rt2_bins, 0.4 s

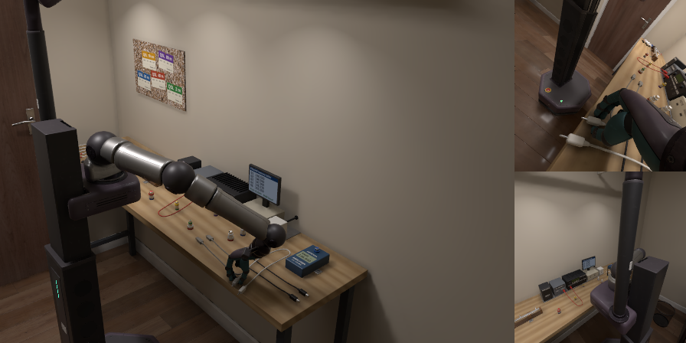R 295 -441 15, -11 0 -99, -18 98 2, 20, tips 15 29 124, 24 64 125, 6 65 125, -10 40 66, -22 39 60. Base. Camera -537 -1418 969, 62 67 -40, 74 -67 4

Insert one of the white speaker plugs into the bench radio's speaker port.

0 129 128 127 128 128 128 255 128 131 128 128 125 128 128 125 128 128 128 128 128 128 128 128 128 128
